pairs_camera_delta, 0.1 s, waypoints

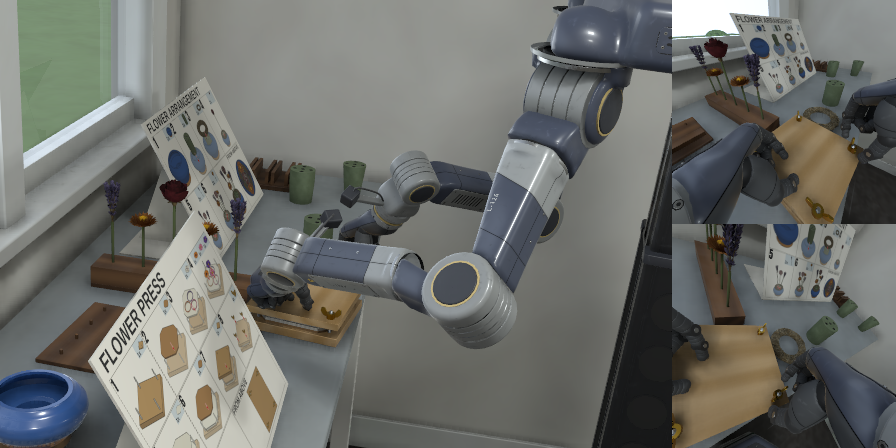R 28 95 1578, -13 96 24, -51 -27 82, 24, tips 16 20 125, 15 74 126, 6 44 74, -10 40 66, -22 39 60. L -64 128 1491, 33 63 70, 69 34 -64, 13, tips 19 -29 123, 17 -70 125, 6 -44 73, -10 -41 64, -21 -39 59. Base. Camera 730, 9 -93 -37

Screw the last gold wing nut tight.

R: position x=-4 y=-9 z=-3 rotation rx=+0.6 ry=-8.1 rz=-3.2 grip=-1 thumb thumb_x=+0 thumb_y=+0 thumb_z=+0 index index_x=+0 index_y=+0 index_z=+0 middle middle_x=+0 middle_y=+0 middle_z=-1 ring ring_x=+0 ring_y=+0 ring_z=+0 little little_x=+0 little_y=+0 little_z=+0 | L: position x=+3 y=+12 z=+3 rotation rx=-1.6 ry=+0.4 rz=-0.5 grip=+8 thumb thumb_x=-4 thumb_y=+6 thumb_z=+1 index index_x=-2 index_y=-2 index_z=+1 middle middle_x=+0 middle_y=+0 middle_z=-1 ring ring_x=+0 ring_y=+0 ring_z=-1 little little_x=+0 little_y=+0 little_z=+0 | base forward=+0 left=+0 turn_left=+0.0
